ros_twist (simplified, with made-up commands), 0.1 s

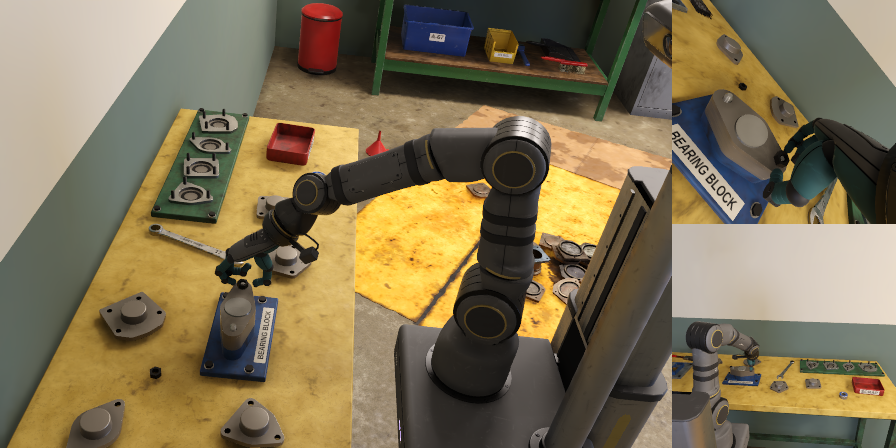R 459 -56 69, 2 1 -100, 99 10 2, 15, tips 14 20 91, 14 59 91, 5 36 62. Base. Camera 355 809 836, -4 -81 -58, -99 -3 11

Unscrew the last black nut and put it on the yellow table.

twist: {linear: {x: -0.001, y: 0.005, z: 0.000}, angular: {x: 0.01, y: -0.02, z: -0.93}}
gripper: {position: 0.015}
thumb: {thumb_x: 0.000, thumb_y: 0.000, thumb_z: 0.000}
index: {index_x: 0.000, index_y: 0.000, index_z: 0.000}
middle: {middle_x: 0.000, middle_y: 0.000, middle_z: 0.000}
cmd_vel: {linear: {x: 0.000, y: 0.000}, angular: {z: 0.00}}
